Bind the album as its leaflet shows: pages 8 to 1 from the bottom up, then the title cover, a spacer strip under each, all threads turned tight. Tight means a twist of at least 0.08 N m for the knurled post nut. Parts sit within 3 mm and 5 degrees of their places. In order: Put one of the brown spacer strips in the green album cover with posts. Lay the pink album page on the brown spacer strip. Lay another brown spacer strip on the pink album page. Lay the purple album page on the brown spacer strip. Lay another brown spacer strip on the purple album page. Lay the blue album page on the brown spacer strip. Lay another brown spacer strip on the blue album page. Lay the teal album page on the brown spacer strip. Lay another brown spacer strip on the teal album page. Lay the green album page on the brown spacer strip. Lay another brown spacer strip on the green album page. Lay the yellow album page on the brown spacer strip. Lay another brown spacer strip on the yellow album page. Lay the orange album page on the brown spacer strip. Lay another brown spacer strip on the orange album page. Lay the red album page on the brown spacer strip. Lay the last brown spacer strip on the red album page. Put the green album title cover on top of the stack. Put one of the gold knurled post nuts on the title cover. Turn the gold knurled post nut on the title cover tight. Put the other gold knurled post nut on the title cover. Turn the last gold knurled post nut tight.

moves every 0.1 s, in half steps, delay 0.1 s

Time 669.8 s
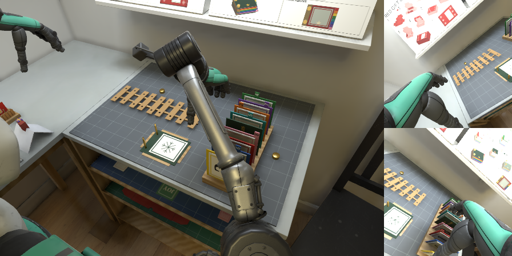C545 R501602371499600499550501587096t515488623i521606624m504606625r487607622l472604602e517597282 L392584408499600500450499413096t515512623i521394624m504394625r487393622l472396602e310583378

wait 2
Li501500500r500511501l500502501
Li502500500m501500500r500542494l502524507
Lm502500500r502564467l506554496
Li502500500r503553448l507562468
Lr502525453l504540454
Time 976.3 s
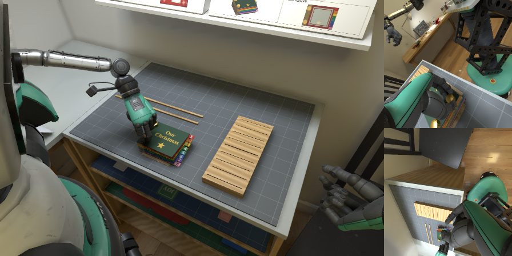C545 R560607321458513590508599489006t515532624i515563626m507544574r490540566l479539560e540586205 L451649392500600499449500586012t520467624i523438625m505442625r490457556l478458551e370569389

L498498499500508500500t500501500i500499500m500499500
Li499499500m500498500
Lt499502500i499498500m500498500
Lt499502500i500498500m500498500
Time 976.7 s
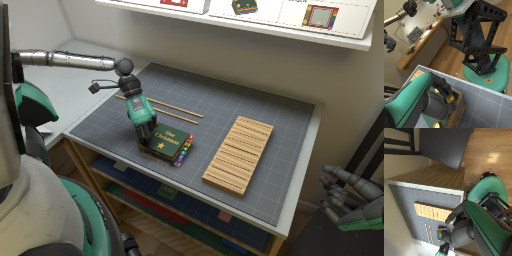C545 R560607321458513590508599489006t515532624i515563626m507544574r490540566l479539560e540586205 L451649391500600499456500590016t521469624i523436625m505440625r490457556l478458551e372571389

L500500500t498506500i500494500m500493500r500501501l500501501
Lt497506501i500492500m501490500r500501502l500500503
Lt496505501i500494500m502490500r500502506l501502505
Lt497502500i501496500m501496500r500501504l501501503
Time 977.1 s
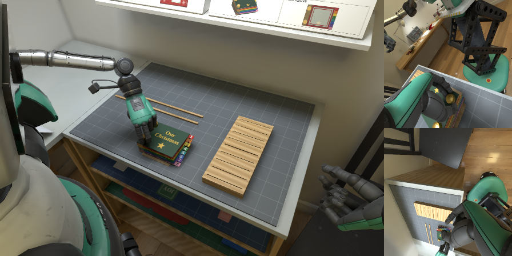C545 R560607321458513590508599489006t515532624i515563626m507544574r490540566l479539560e540586205 L451649391500600499456500590031t518475625i523429625m505430625r490458558l478459554e372571390

Lt498501500i501498500r500502506l501502505
L500494500i501500500m500501500r500501505
L500486500t499500500i500501500l500501504
L500474500t499500500i500502500
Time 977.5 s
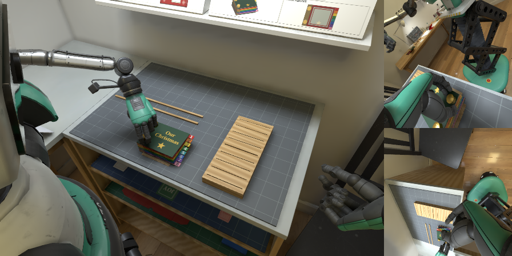C545 R560607321458513590508599489006t515532624i515563626m507544574r490540566l479539560e540586205 L451648391500600499456500590032t516476624i524428625m506430625r490460565l479461559e371570389

L497462501t499503500i499498500m500497500r500500501
L484454508t500507500i500494500m500493500
L466450518
L449450529
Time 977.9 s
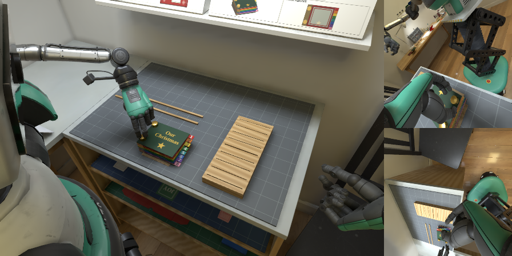C545 R560607321458513590508599489006t515532624i515563626m507544574r490540566l479539560e540586205 L449640393500600500456500590040t515480624i524425625m506426625r490460566l478461560e369568388

L439454533t500502500i500499500
L433458537
L433460537
L441466532e476490475
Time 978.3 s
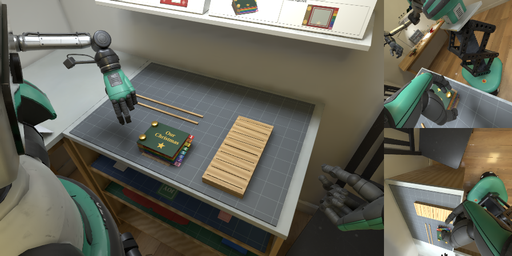C545 R560607321458513590508599489006t515532624i515563626m507544574r490540566l479539560e540586205 L436630400500600500456500590045t515483624i524423625m506423625r490460566l478461560e362562382

L454474526e484496482
L472486516
L485494509
L495498502
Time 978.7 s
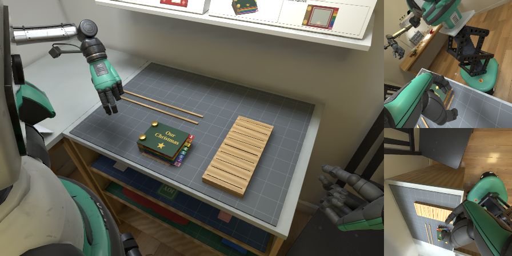C545 R560607321458513590508599489006t515532624i515563626m507544574r490540566l479539560e540586205 L427625405500600499456501590045t515483624i524423625m506423625r490460566l478461560e358560378

hold
hold
hold
hold
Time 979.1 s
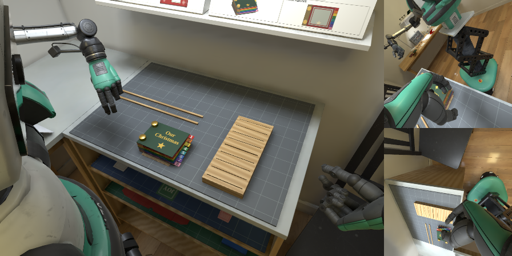C545 R560607321458513590508599489006t515532624i515563626m507544574r490540566l479539560e540586205 L427625405500600499456500590045t515483624i524423625m506423625r490460566l478461560e358560378

hold
hold
hold
hold
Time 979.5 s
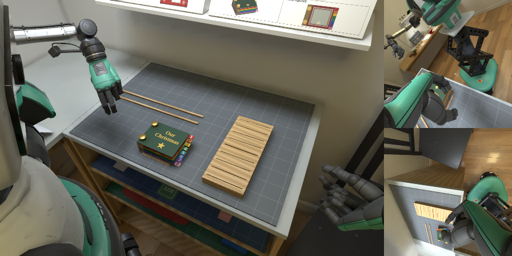C545 R560607321458513590508599489006t515532624i515563626m507544574r490540566l479539560e540586205 L427625405500600499456500590045t515483624i524423625m506423625r490460566l478461560e358560378

done
